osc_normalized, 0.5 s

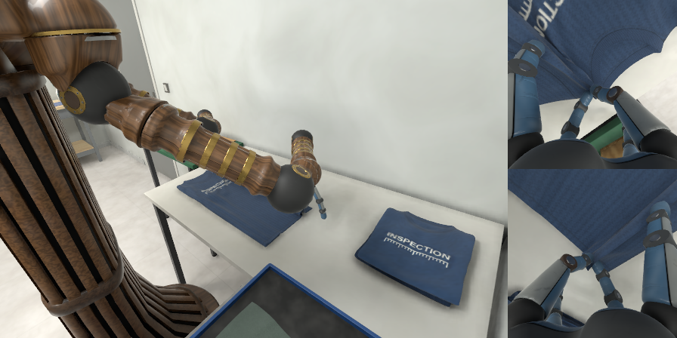R 662 -229 55, -6 -1 -100, 98 18 -6, 0, tips 0 -9 180, 128 0 171, 1 10 180, -116 0 177. L 546 383 54, -6 -1 -100, -98 -19 6, 0, tips 0 7 180, 115 0 177, 1 -11 180, -116 0 177. Base. Camera 58 -861 694, 47 75 -47, 82 -57 -8

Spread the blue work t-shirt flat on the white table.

[-0.225, -0.043, 0.193, -0.014, 0.065, 0.000, 1.00, 0.000, 0.000, 0.000, 0.000, 0.000, 0.000, 0.000, 0.000, 0.000, 0.000, 0.000, 0.000, -0.226, -0.039, 0.196, -0.014, 0.085, 0.000, 1.00, 0.000, 0.000, 0.000, 0.000, 0.000, 0.000, 0.000, 0.000, 0.000, 0.000, 0.000, 0.000, 0.000, 0.000, 0.000]
